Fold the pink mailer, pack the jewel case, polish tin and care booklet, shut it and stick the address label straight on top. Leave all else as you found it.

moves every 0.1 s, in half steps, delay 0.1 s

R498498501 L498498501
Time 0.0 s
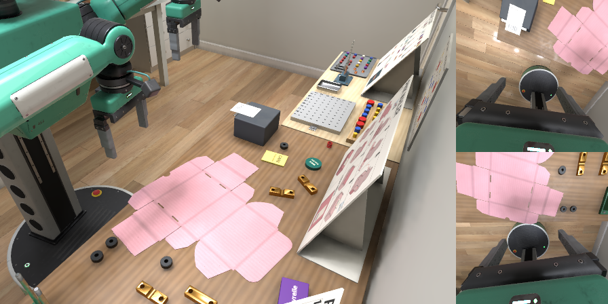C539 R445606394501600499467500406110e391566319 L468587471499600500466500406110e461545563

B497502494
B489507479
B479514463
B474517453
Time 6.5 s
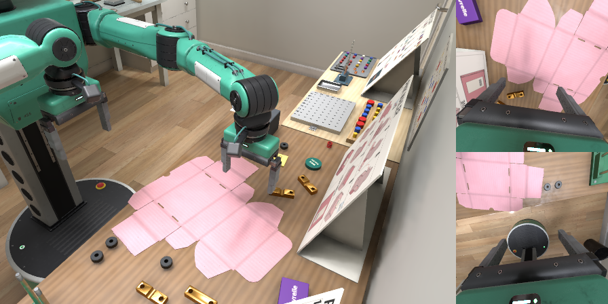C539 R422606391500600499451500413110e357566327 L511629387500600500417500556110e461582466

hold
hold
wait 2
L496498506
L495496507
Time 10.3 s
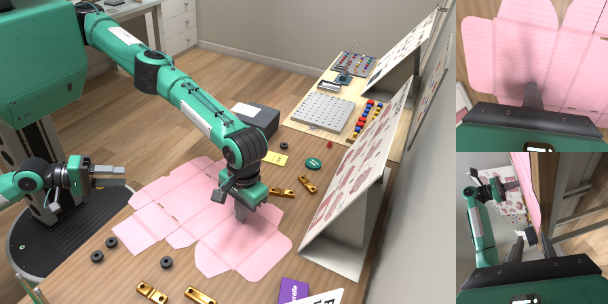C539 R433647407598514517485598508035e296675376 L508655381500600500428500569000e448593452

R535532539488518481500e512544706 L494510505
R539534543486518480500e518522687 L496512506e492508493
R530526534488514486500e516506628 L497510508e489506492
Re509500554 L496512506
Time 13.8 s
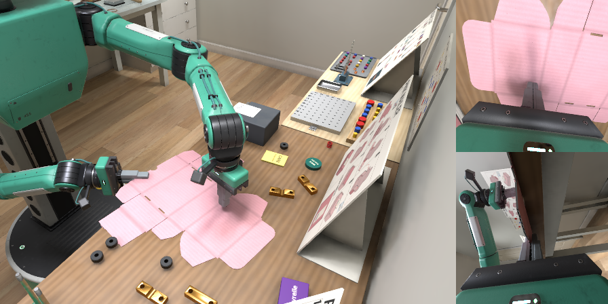C539 R445655416600499502501600500002e302685431 L498648390500600498430501571009e469595480

R496498497498494496500 L554436560466548508500e539494592
R494498492495486494500e490506425 L555440562464550509508e531498590
R488498486494482492500 L551446558464550504500e522504581
R488498484493482490500 L543456552462550501505
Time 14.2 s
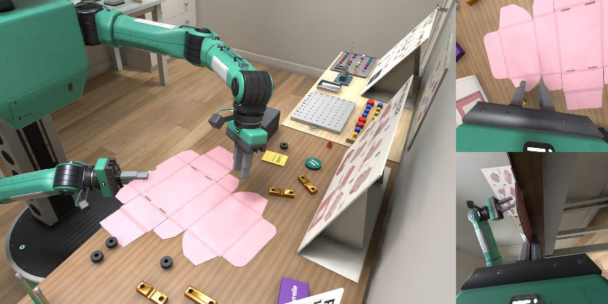C539 R444655416600497507503600498002e301685423 L508633402490597476457518588028e477593499

R488498484491480487500 L533476544458550492500
R488500484490480485500 L521494534456546484504
R489502487489484487500 L512508525455544480500
R492502488489488487500 L506512522453542476503
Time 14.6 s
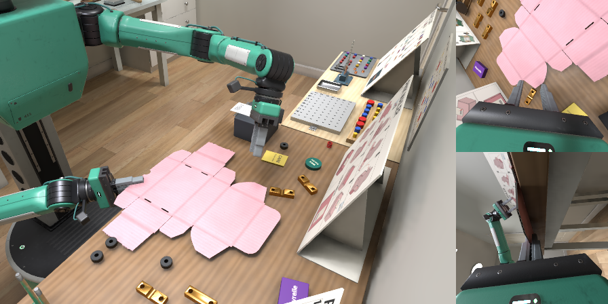C539 R442655412597489522513599493002e298682390 L516628411482586453493547588037e479599516

R495502494492494488500 L504516522455540476500
R496500497495498489500 L503516521455540476504
R498500501496500493500 L501516520452540475500
L499516521455536476500e482556527
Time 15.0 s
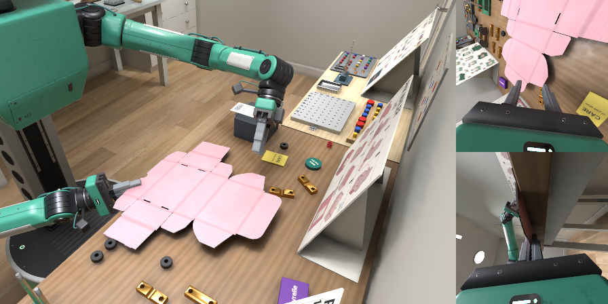C539 R441656410594483528521597488002e299674370 L518631416478569431528572563044e477612528

L498510514470524484500e490530512
Le496512500
hold
hold
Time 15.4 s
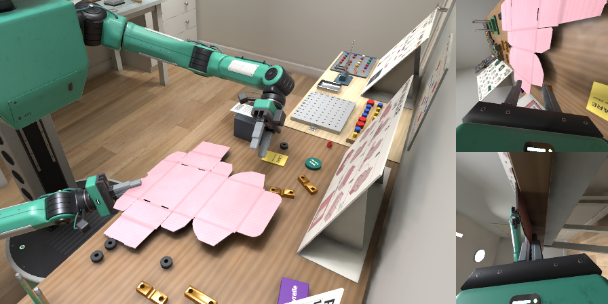C539 R441656410594482528522597487002e299673369 L518633419472555421547579539044e475620533

hold
hold
L497498499
L498498496
hold
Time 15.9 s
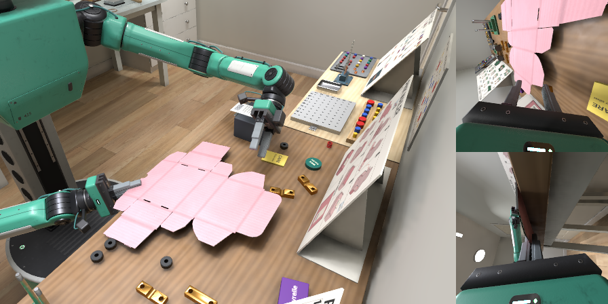C539 R441656410594482528522597487002e299673369 L518633418472555421547579539044e475620532

hold
R496498502
hold
L497506495501500502500
L501522484504500509500
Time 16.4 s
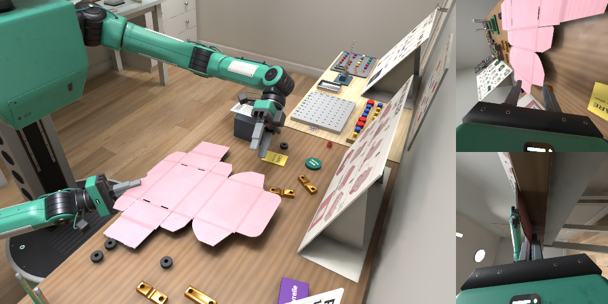C539 R441656411594482528522597487002e299673369 L518633418472555421547579539044e475620532

L503536474508498512500
R499498498 L502542468508498512500
L498538468504498509500
L492534466503500505500
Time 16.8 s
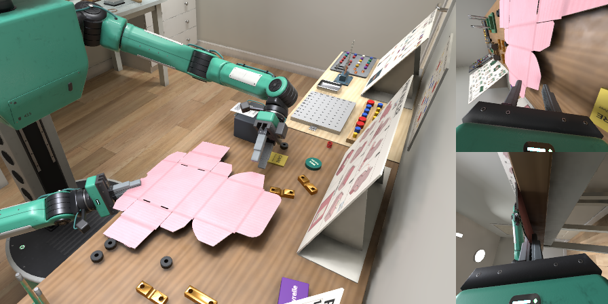C539 R441656410594482528522597487002e299673369 L519641413468557424540581543044e475621524

L488522470503500501478
L489498481
L490482494498498496470e504492503
L489478496
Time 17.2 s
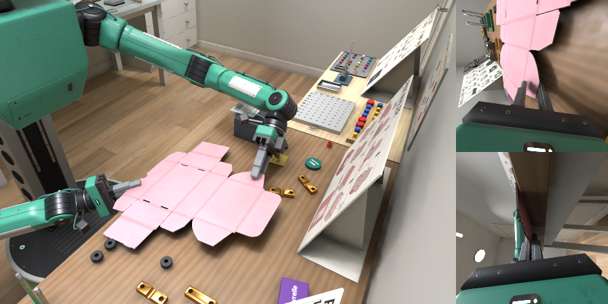C539 R441656410594482528522597487002e299673369 L517645407467557425538581545022e474622518

L493482499498500496500
hold
R501496502502500504500 L495492503498500492500
R501496502505500511500 L490488503497498477500
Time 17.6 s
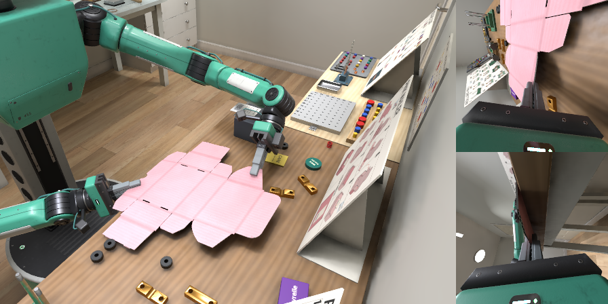C539 R441656410594482528522597488002e299673370 L516642406469557424540581544001e474621521

R499496503510500515500 L485482505498496463500
R499496503511500519500 L481478507498494461500
R501496502511500519500 L481480507498494461500
R501496502511500519500 L478480506500492460500
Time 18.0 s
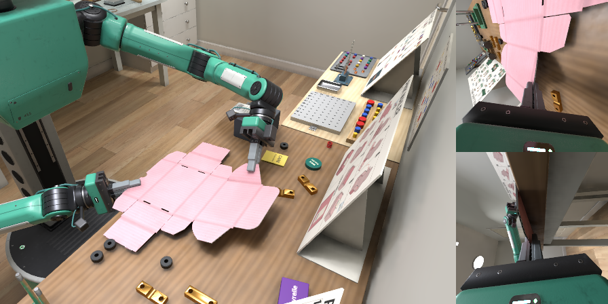C539 R441655410596492527510599495002e297678382 L513638407489561422558568545001e474621531

R501498502509500518500 L473476509499490458500
L465466515497488453500
R500500500 L456460519491488451500
R500500500500502500500 L447460524484494450500
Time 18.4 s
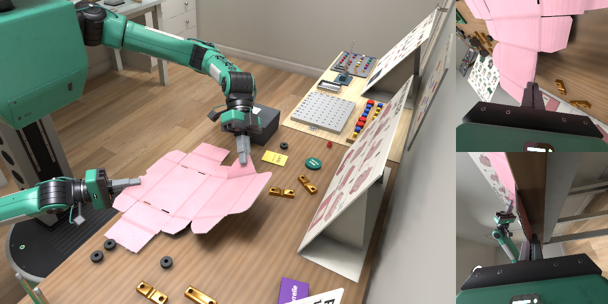C539 R440655411596500528501600500002e298680388 L508632410518558421574545550001e474619543

R502500499 L443466528478498451500
L437472531476500452500
L432480534475502454500
L428488535475504454500
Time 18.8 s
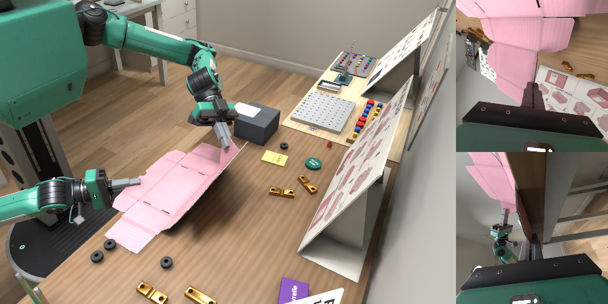C539 R440655411596499527501600500002e298681389 L497625415538536415584525548001e469626552

L429500537476504456500
L429512537479504461500
L432526534481502465500
L435538532482502469500
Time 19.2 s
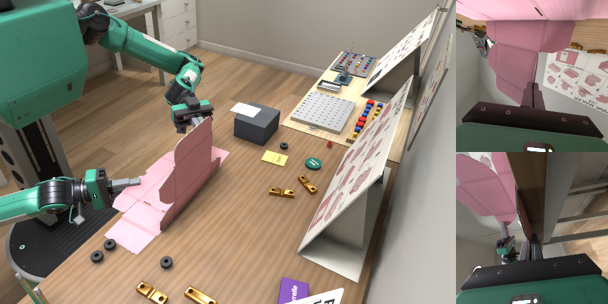C539 R440655410596499527501600500002e298681389 L483623423544504410590503544001e455644562

L444546527488502475500
L461548517493502486500
L476548510496500493500
L482548509497500495500
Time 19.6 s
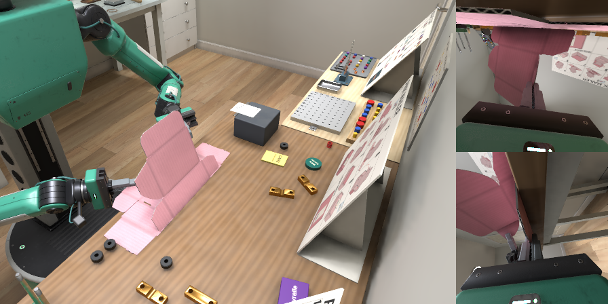C539 R441655410597499526501600500002e298681391 L470630430541481411589487544003e427666566

L487544506499500498500
hold
L505518497503498505500
hold
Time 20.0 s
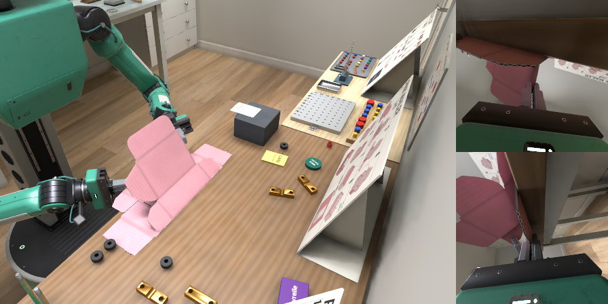C539 R441655410597499525501600500002e298682391 L467635432540476412588484544004e418671566

hold
hold
R496498502 L531482485512498521500e592450506
L555454471520498537500e664400502
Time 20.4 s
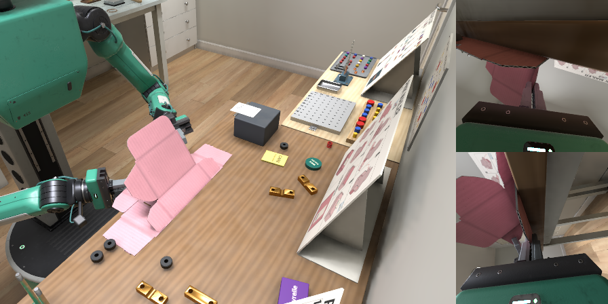C539 R441655410597499525501600500002e298682391 L467634431541477412588485545004e424668565

R498498501 L570452466526500543500e666384485
L571462463526500548500e631396467
L574472461525500550500e612398456
L573480462524500548511e592404455
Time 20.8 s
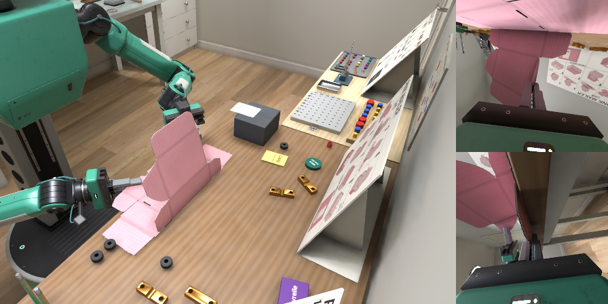C539 R441655410596500527500600499002e299681390 L482625423543510410590505544003e456643560

L545488478514498533500e550442471
L515494495
L501498502
L497498508501500502507
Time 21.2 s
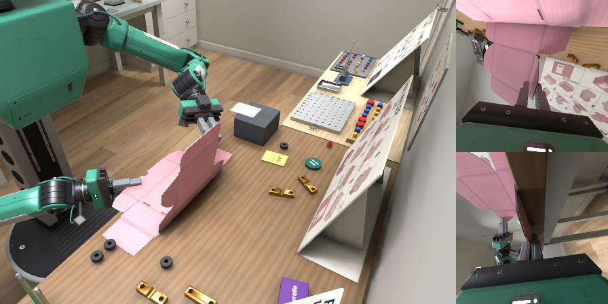C539 R441655410596500527500600500002e298681390 L490623419540525412587518545014e462636556

L493494539503500516500
R498496501502500504500 L488492571507498532512
R499488503512500521500 L501500571510498553500
R502482499521500539500 L520512550516496573512e514444529
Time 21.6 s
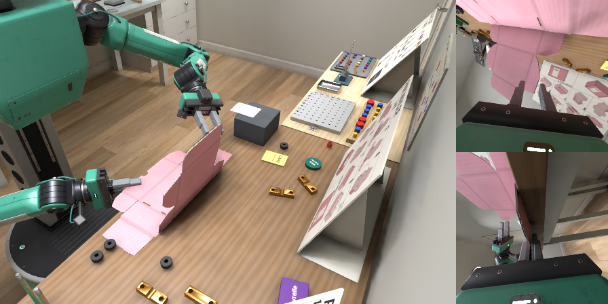C539 R441654411596502527497600502002e300683394 L488623429536535413583531547033e463626567

R505480496526500549500 L529518537517494581500
R505482493529500550500 L526518530516492581514
R505482493527500551500 L519518524517484581500
R506482495527500551500 L511518519520476577515
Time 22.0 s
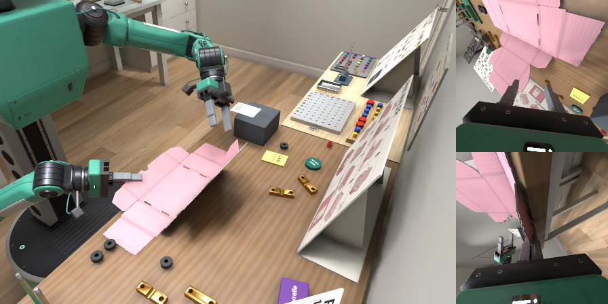C539 R442651410592526530467593519002e312686401 L494627436514557419555563555059e465620567

R508484494527500551500e610490475 L508520512525470573500
R510486493527500551500e610482475 L504520507525464570515
R512486492527500551500e608474471 L499522503528460566500
R512488492527500551500e600468467 L498524501533458562513
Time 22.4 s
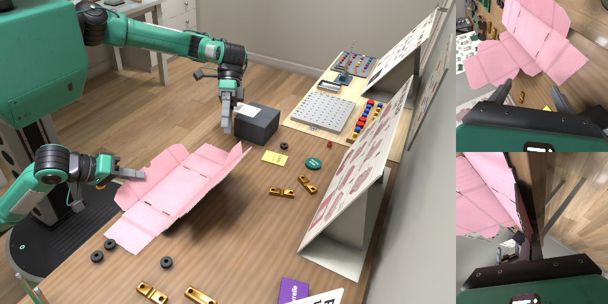C539 R444647409574554540433564538002e341682395 L497632440491574433493567574089e470618558

R512490492526500549500e583460437 L497530499540458558500
R513492491526500549500e561448407 L496540502548462552508
R514494487526500549500e549440400 L497556504560470544500
R512494488525500546500e539442412 L498560505563478534500
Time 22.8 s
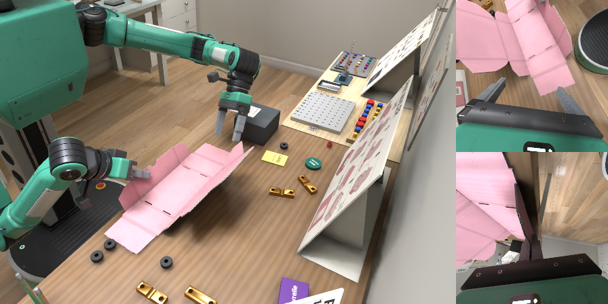C539 R447645407554567551417531547002e353675383 L497639440476584450451534580110e473616549

R507498492517500530500e524464448 L497538504542488517500
R501498497e509486482 L497510504
L495498504502500499500
hold
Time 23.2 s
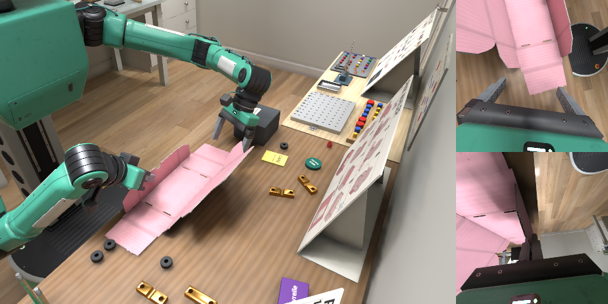C539 R450644405538570560413505549002e358667371 L497648441466591475440500580110e476614538

hold
hold
R499500498 L499500498500500500500
R499500498 L499500498
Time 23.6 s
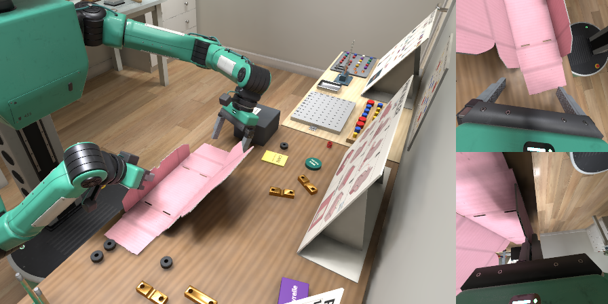C539 R449644406538570560413505549002e358667371 L497648441466591475440500580110e476614538

hold
R497500499
hold
hold
L488506486
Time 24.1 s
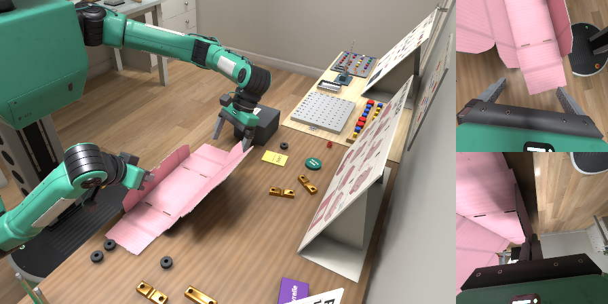C539 R450644405538570560413506549002e358667371 L497648441466591475440500580110e476614537

L477516471500498500500
L472522465
L468520471
L454512493
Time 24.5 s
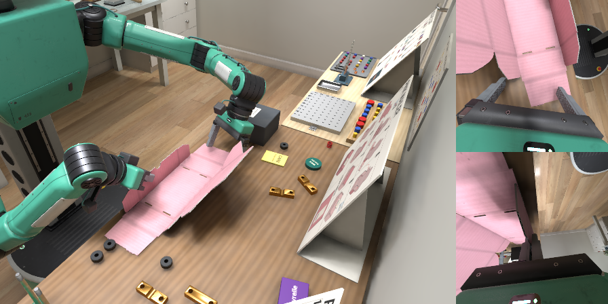C539 R449644405538570560413506549002e358667371 L492652435466591475439500579110e476616534

L442502517500498500500
L436500525500496500500e494504538
L443498515500488500500
L454498493500454500500
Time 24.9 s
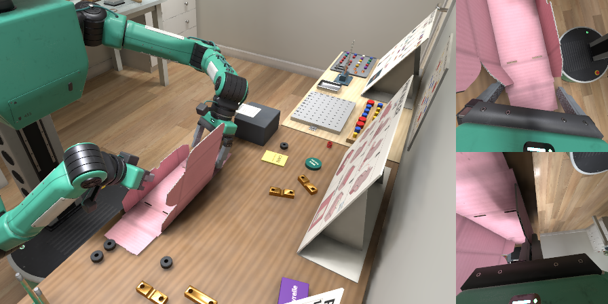C539 R449644405538570560413506549002e358667371 L480653437468591473437500577110e475618540

L469498473500424500460
L493496468502446499500
L514496469504482498460
L510498466505498497500
